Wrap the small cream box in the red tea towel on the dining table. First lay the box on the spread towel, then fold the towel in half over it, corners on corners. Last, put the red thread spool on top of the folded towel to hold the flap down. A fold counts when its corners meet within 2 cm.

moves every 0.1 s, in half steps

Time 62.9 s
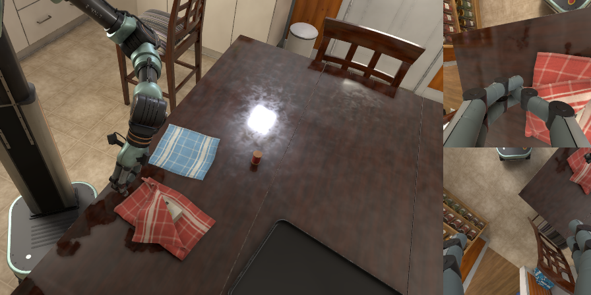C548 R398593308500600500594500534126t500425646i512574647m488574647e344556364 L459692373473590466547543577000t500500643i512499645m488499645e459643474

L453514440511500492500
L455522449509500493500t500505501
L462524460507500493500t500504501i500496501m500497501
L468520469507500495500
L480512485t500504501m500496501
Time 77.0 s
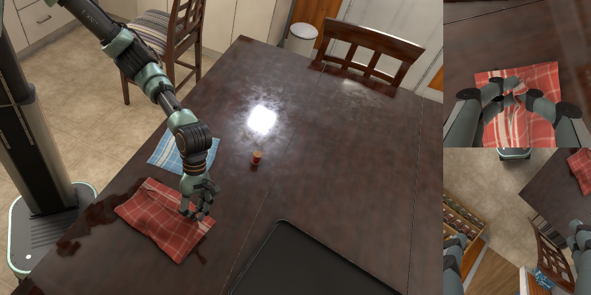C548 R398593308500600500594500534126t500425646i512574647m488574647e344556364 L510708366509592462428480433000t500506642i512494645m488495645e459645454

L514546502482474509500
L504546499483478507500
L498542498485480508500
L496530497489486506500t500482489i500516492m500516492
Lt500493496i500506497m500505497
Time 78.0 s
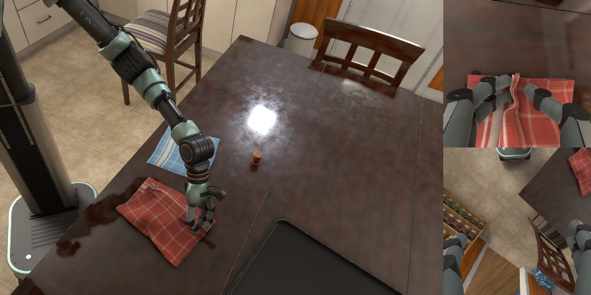C548 R398593308500600500594500534126t500425646i512574647m488574647e344556364 L513720365510587451445464425018t500518645i512483646m488483646e456647453

hold
Lt500499500i500501500m500501500
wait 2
L495472503t500506500i500494500m500494500
L495446505t500504500i500496500m500496500
L493428507500506498500t500512500i500488500m500488500
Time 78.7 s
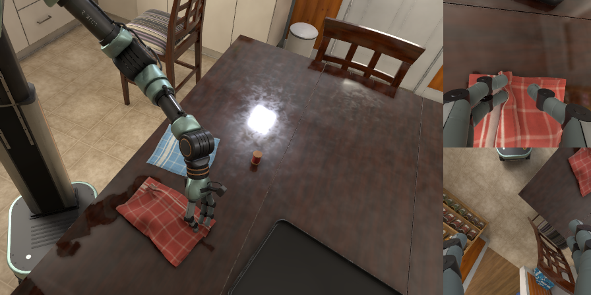C548 R398593308500600500594500534126t500425646i512574647m488574647e344556364 L512713366511587451445464425026t500522646i512479647m488479647e458647456

L489430508503514496500t500517500i500482500m500482500
L485454508507524495500t500524500i500476500m500475500
L479480507509532493500t500527500i500472500m500472500
L477494503511538492500t500526500i500471500m500471500
L477498503511538492500t500529499i500476500m500476500
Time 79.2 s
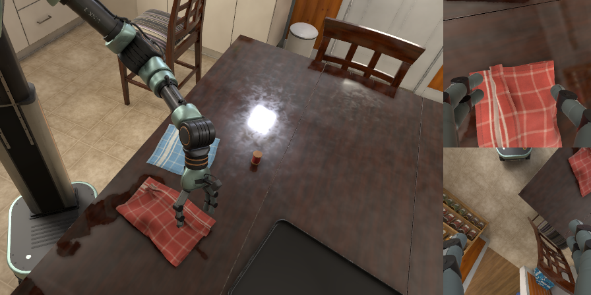C548 R398593308500600500594500534126t500425646i512574647m488574647e344556364 L508706367504590456425473439096t500557646i512444648m488444648e461644459

L477498505509538491500t500520500i500481500m500481500
L477498506509538491500i500487499m500487499
L477496506511536492500t500506499i500491499m500492499
L475496504511536492500t500504499
L475498504511538494500t500502500i500498500
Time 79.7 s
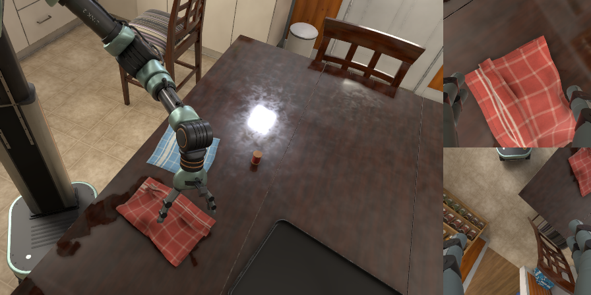C548 R398593308500600500594500534126t500425646i512574647m488574647e344556364 L502706368497594465407484466126t500575645i512426646m488427647e460644456

L477498505509538491500t500501500
L477498503509536491500
L475498504511538492500
L475496504511538492500
L477496505511536492500
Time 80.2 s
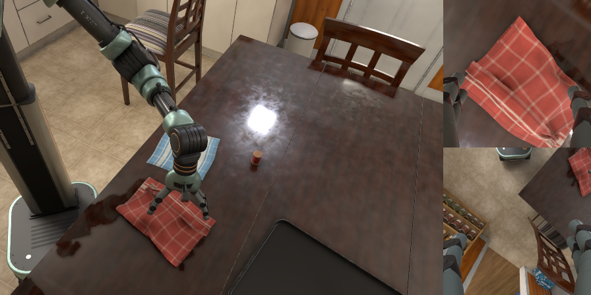C548 R398593308500600500594500534126t500425646i512574647m488574647e344556364 L497706369494597475400493497126t500575646i512426647m488426646e458646452

L477498505509536491500
L475498504509538491500
L475498504511538492500
L475498504511536492500
L475498504511536492500
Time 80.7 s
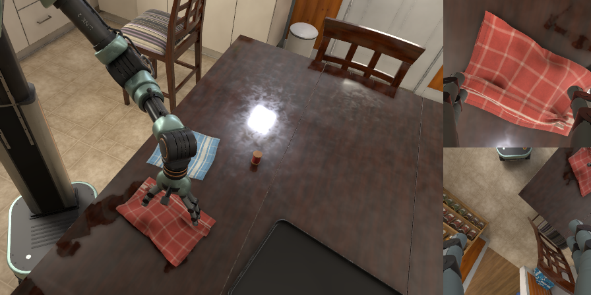C548 R398593308500600500594500534126t500425646i512574647m488574647e344556364 L491706370495599487405499530126t500575646i512426647m488426646e455648448

L475498504511538492500
L477498505509536491500
L475498506509538491500
L475498506511538492500
L477498505511534492500
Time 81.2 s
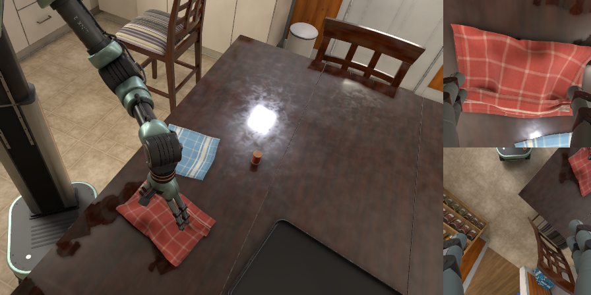C548 R398593308500600500594500534126t500425646i512574647m488574647e344556364 L486707371499600497420501560126t500575646i512426647m488426646e450651444

L484498501507522495500
hold
hold
hold
L499514504t500492500i500509500m500509500
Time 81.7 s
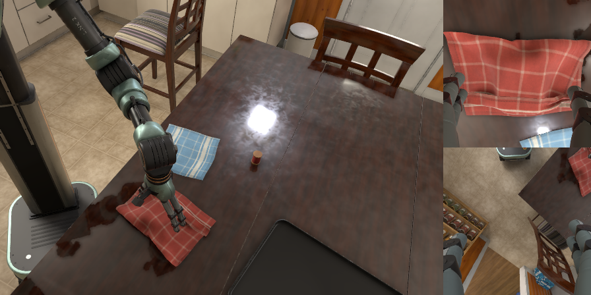C548 R398593308500600500594500534126t500425646i512574647m488574647e345556364 L485707371500600499424501565126t500575646i512426647m488427647e448652443

L499530506t500492502i500503501m500503501
L497540506t500486504i500510503m500511503
L497540506t500498499i500503499m500504499
L499534506i500502499m500503499
L499530506t500503497i500499498m500500498
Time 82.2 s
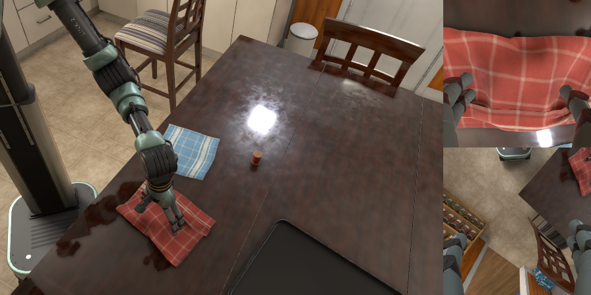C548 R398593308500600500594500534126t500425646i512574647m488574647e344556364 L485717372500600500424500565114t500566646i512435647m488436647e446653443

L501526506t500499499i500502499m500500499
L503522509t500493502i500506501m500507501
L506510513t500478503i500517502m500518502
L509502520t500499500i500501500m500501500
L513498522t500497499i500502500m500502500
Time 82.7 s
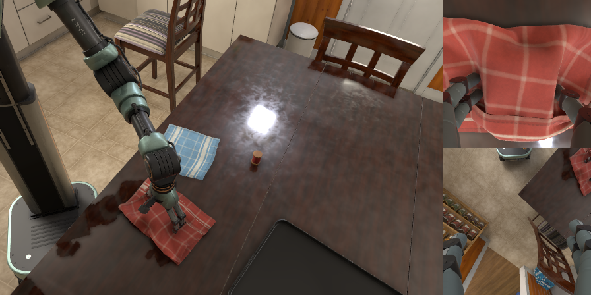C548 R398593308500600500594500534126t500425646i512574647m488574647e344556364 L487721375500600500424501565094t500555648i512443648m488445648e446654444

L514496525t500498499i500502500m500501500
L518496529t500497500i500502500m500502500
L519498531t500508499i500495499m500493499
L521496534
L517496531
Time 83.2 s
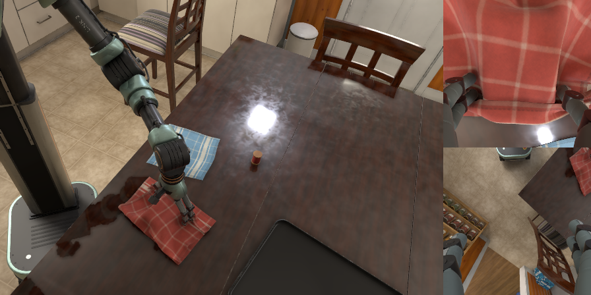C548 R398593308500600500594500534126t500425646i512574647m488574647e344556364 L492721383500600500424501565106t500562646i512439647m488439647e450652450

Li500497499
hold
hold
hold
hold
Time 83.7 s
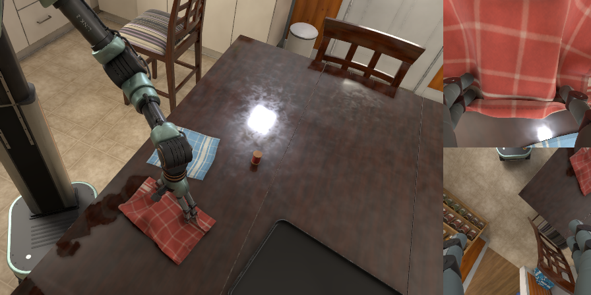C548 R398593308500600500594500534126t500425646i512574647m488574647e344556364 L493721384500600499424501565110t500564646i512437647m488437647e451651452

L506496515
L514498528
L519498533
L517498531
L517496533
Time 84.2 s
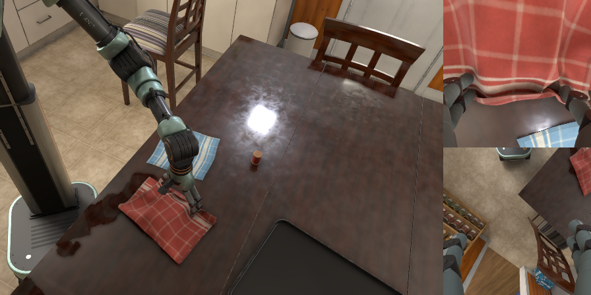C548 R398593308500600500594500534126t500425646i512574647m488574647e344556364 L497721390500600499424501565110t500564646i512437647m488437647e454650457

L517496533
L515498531
L514498528
L509498520
hold
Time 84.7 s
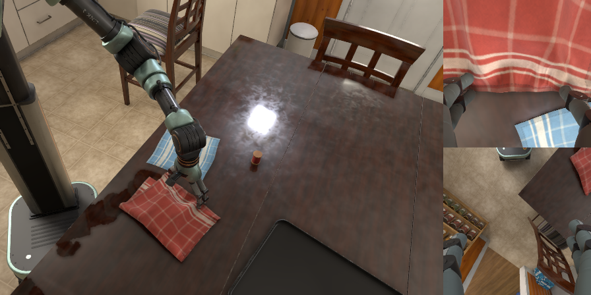C548 R398593308500600500594500534126t500425646i512574647m488574647e344556364 L501721397500600499424501565110t500564646i512437647m488437647e457647462

hold
hold
hold
L498474502
L497452504t500495500i500504500m500504500
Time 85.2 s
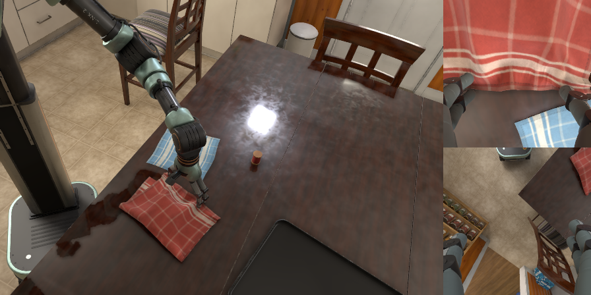C548 R398593308500600500594500534126t500425646i512574647m488574647e344556364 L501718397500600499424501565110t500564646i512437647m488437647e458646463

L497436508500504498500t500487500i500512500m500512500
L489440508501510496500i500512500
L472456508501520494500i500512500m500512500
L456476507502528490500t500496500i500512500m500512500
L450492508500532488500t500497500i500512500m500512500
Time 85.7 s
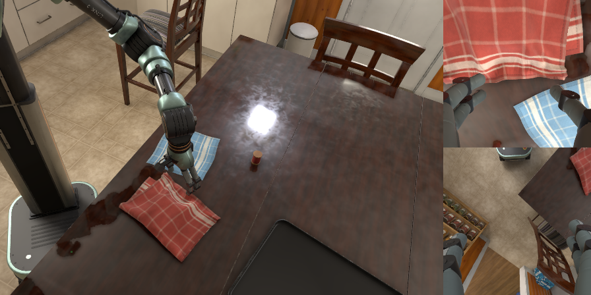C548 R398593308500600500594500534126t500425646i512574647m488574647e344556364 L495708398506600500435504576081t500551646i512454647m488454647e461642471

L448498508500534488500t500495500i500512500m500512500
L448502508502534488500t500493499i500512500m500512500
L450502508502534488500t500491500i500512500m500512500
L450502508502534488500t500491500i500512500m500512500
L450502508502534488500t500491500i500512500m500512500
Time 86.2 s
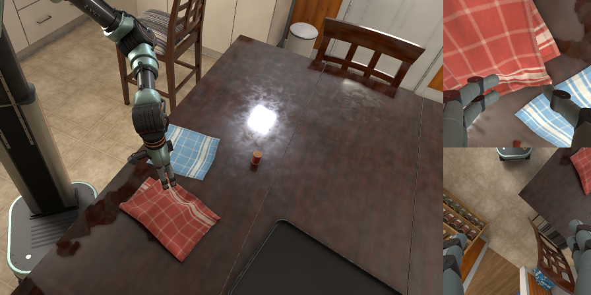C548 R398593308500600500594500534126t500425646i512574647m488574647e344556364 L483709400517599497462509592053t500541646i512471647m488471647e455645478

L448502508500534488500t500488500i500505500m500505500
L448502510500534488500t500488500i500505500m500505500
L450502508502532490500t500488500
L456502507502528490500t500495499i500506499m500506499
L473500506501518492500t500484495i500514496m500514496
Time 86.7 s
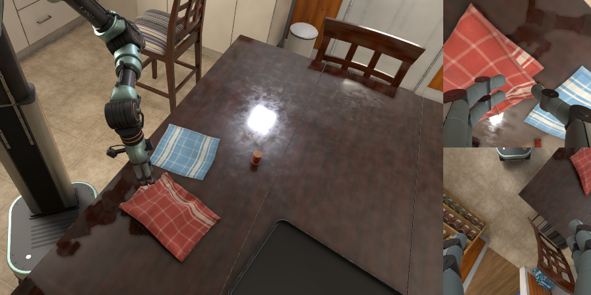C548 R397593308500600500594500534126t500425646i512574647m488574647e344556364 L472710401525597492490511599031t500527645i512479646m488479646e445650484

L490498502t500496499i500502499m500503499
Lt500488497i500506498m500507498
Lt500504502i500492502m500493502
Li500494502
Lm500493502
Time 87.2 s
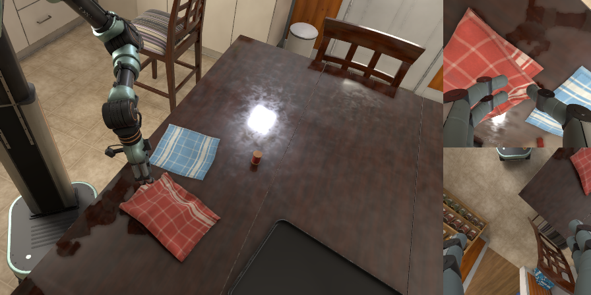C548 R398593308500600500594500534126t500425646i512574647m488574647e345556364 L472710401525596492491510599025t500522645i512479646m488480646e444651485

L498508502500498500500t500504501i500497501m500496501
L498530502500492500500i500498500
L498542500500490500500
L498544500500490500500
L498536498500492500500
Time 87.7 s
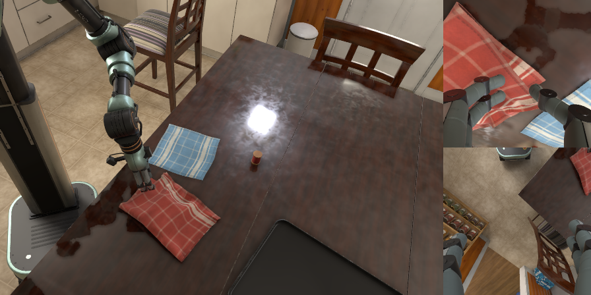C548 R397593308500600500594500534126t500425646i512574647m488574647e345556364 L472719401525597494485510598030t500524645i512477646m488477647e439655482

L498530500
L498518502
L497508504
L496504501500506500500t500503500i500498500m500497500
L494504499500516500500
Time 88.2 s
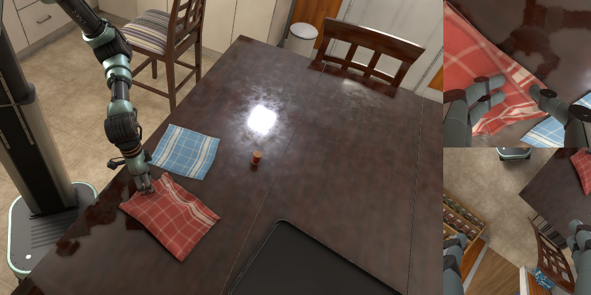C548 R397593308500600500594500534126t500425646i512574647m488574647e345556364 L471722401526596494486510599031t500524645i512476646m488476647e436656481

L494502497500524500500t500507501i500496500m500496500
L492502497502526500500m500497500
L492502497502524500500t500509502i500495500m500496500
L492502497502522500500t500509502
L492504499500520500500t500511501i500495500m500495500
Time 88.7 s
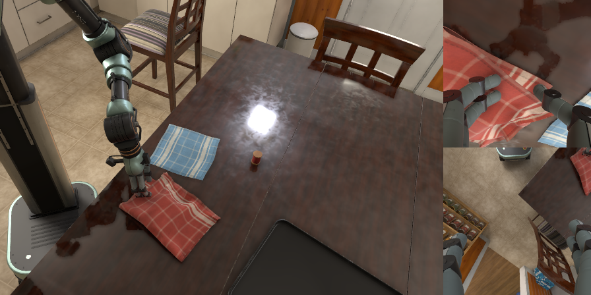C548 R397593308500600500594500534126t500425646i512574647m488574647e345556364 L470722399524597491507508599042t500530645i512471647m488471647e436656481

L492504499500520500500t500510501
L494504501502518500500t500512501i500495500m500495500
L494504501502516500500
L494504501500516500500t500512500i500495500m500495500
L492504501500516500500t500511500
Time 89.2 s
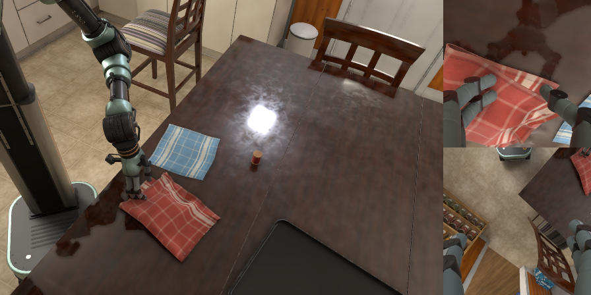C548 R397593308500600500594500534126t500425646i512574647m488574647e345556364 L469722398523597488522507597057t500539645i512465646m488465647e435656481

L494504501500514500500t500512500i500495500m500494500
L492504501500512502500t500510500
L494504501500510502500
Lt500505500
Lt500497501i500504500m500504500
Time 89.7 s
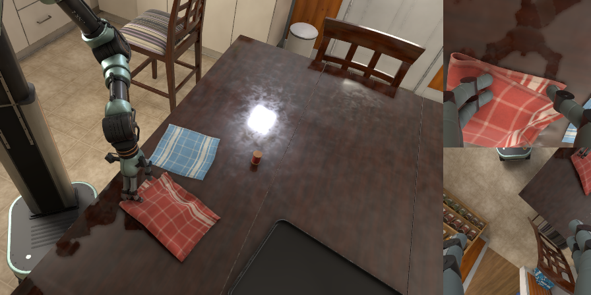C548 R397593308500600500594500534126t500425646i512574647m488574647e345556364 L468722397521597487530506595068t500546645i512461646m488461647e435657481

Lt500487500i500510499m500510499
Lt500478498i500516498m500516498
Lt500477496i500515497m500515497
Lt500485497i500511498m500511498
Lt500493500i500507500m500507500
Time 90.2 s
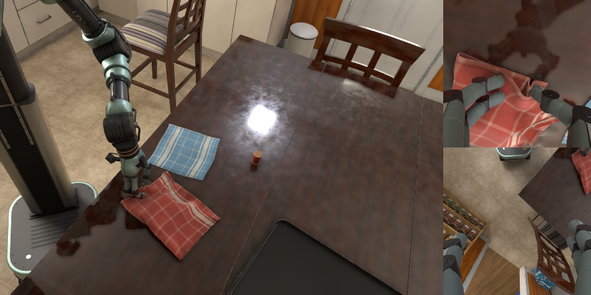C548 R398593308500600500594500534126t500425646i512574647m488574647e345556364 L468722397521597487530506595030t500524642i512477644m488478644e435657482

Lt500500501
Lt500502502i500503502m500501501
hold
Lt500503501i500500501m500498501
Lt500509501i500492501m500490501
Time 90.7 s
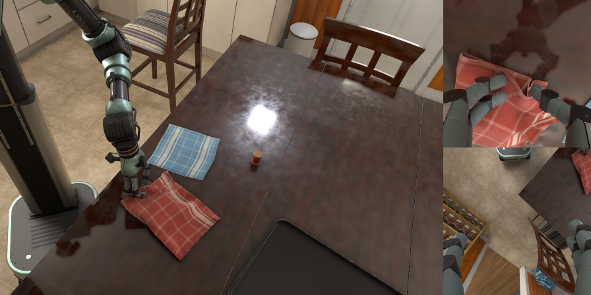C548 R397593308500600500594500534126t500425646i512574647m488574647e345556364 L468722397521597486530507595030t500525644i512478646m488479646e435656482

Lt500515501i500483501m500482501
Lt500517501i500480501m500480501
Lt500516501i500481500
Lt500514501i500485500
Lt500512501
